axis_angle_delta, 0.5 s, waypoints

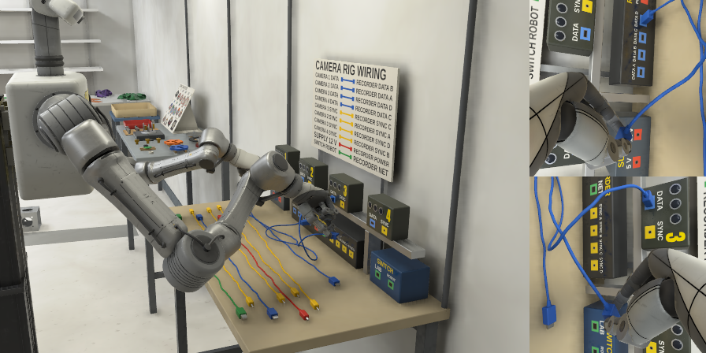R 691 -268 139, 35 -54 -76, 80 59 -5, 4, tips 16 37 133, 17 64 135, 7 49 68, -11 46 60. L 697 300 122, 44 48 -76, -77 63 -4, 3, tips 17 -38 134, 17 -65 135, 7 -49 68, -11 -47 60. Base. Camera 57 -1441 652, 35 90 -27, 93 -36 0

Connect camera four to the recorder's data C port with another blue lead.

right position: -1.4 -3.5 3.3; rotation: 0.01 0.00 1.00 32.6; gripper: 0.0; thumb: 0.5 3.5 -1.6; index: 0.7 -3.4 -1.8; middle: 0.0 0.0 0.0; ring: 0.0 0.0 0.0
left position: -1.6 -15.9 0.9; rotation: -0.03 0.01 -1.00 32.5; gripper: 0.0; thumb: 0.4 -3.4 -1.6; index: 0.6 3.4 -1.8; middle: 0.0 0.0 0.0; ring: 0.0 0.0 0.0
